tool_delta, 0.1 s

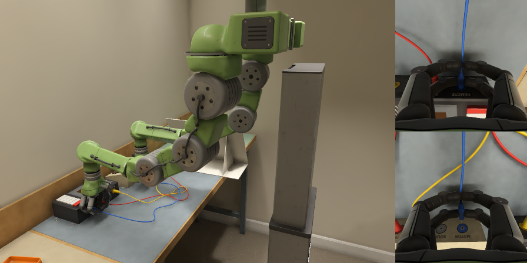R -264 631 1204, 2 100 -1, -42 0 -91, 0, tips 19 -6 130, 18 5 130, -18 10 128, -18 -10 128. L -407 631 961, -3 100 1, -42 0 -91, 1, tips 18 10 129, 18 -7 129, -18 -12 129, -18 12 130. Base. Camera 660, -1 31 95, 100 2 0

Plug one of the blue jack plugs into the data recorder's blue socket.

R500500500t500518485i500473476m500474480r500527480 L501500501500500500520t501509502i500489502m500493501r500506501 B500500500
